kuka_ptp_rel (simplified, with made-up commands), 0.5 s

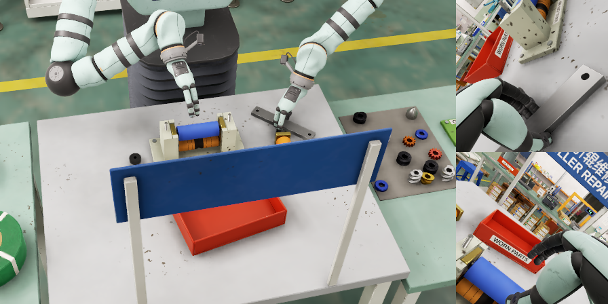R joints 51 32 -52 137 57 -133 127, 420 -44 143, 27 15 -95, 96 0 27, 55, tips 13 6 105, 18 73 106, 4 73 105. L joints 83 80 -112 127 32 -27 70, 394 214 12, 0 -1 -100, -72 69 0, 28, tips 13 -18 104, 18 -59 105, 3 -59 105. Torso joints 242. Base. Camera 1574 -274 1263, -65 19 -74, 22 97 5

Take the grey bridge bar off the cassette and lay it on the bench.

R: PTP_REL {A1 0.04, A2 0.10, A3 0.01, A4 -0.11, A5 -0.06, A6 0.28, A7 -0.14}
R: GRIP(54.9)
L: PTP_REL {A1 0.08, A2 -0.12, A3 -0.06, A4 -0.14, A5 0.10, A6 0.06, A7 -0.04}
L: GRIP(62.4)
L: SET_thumb({thumb_x 0.5, thumb_y 14.5, thumb_z -0.6})
L: SET_index({index_x -0.1, index_y -17.8, index_z -0.5})
L: SET_middle({middle_x 0.0, middle_y -17.0, middle_z -0.2})
